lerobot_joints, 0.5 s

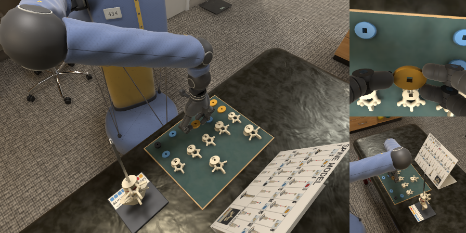R joints 108 7 -115 114 -63 8 86, 596 110 737, 0 -1 -100, -31 95 -1, 35, tips 0 -30 158, 15 28 160, -15 28 160. Torso joints 521. Base. Camera 1097 -185 1551, -56 23 -79, 41 91 -3
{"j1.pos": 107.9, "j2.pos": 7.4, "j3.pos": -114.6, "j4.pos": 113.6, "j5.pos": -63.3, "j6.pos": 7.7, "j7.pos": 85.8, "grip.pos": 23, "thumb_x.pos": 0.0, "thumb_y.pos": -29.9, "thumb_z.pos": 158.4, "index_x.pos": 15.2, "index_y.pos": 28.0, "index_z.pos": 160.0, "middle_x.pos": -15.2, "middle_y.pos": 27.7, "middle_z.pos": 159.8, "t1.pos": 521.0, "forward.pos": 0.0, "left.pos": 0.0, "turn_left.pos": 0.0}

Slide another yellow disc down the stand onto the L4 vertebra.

{"j1.pos": 115.9, "j2.pos": 15.1, "j3.pos": -112.4, "j4.pos": 115.2, "j5.pos": -66.2, "j6.pos": 16.2, "j7.pos": 80.2, "grip.pos": 14, "thumb_x.pos": 0.0, "thumb_y.pos": -25.4, "thumb_z.pos": 157.0, "index_x.pos": 15.2, "index_y.pos": 23.9, "index_z.pos": 158.4, "middle_x.pos": -15.2, "middle_y.pos": 23.7, "middle_z.pos": 158.4, "t1.pos": 521.4, "forward.pos": 0.1, "left.pos": 0.1, "turn_left.pos": 0.0}
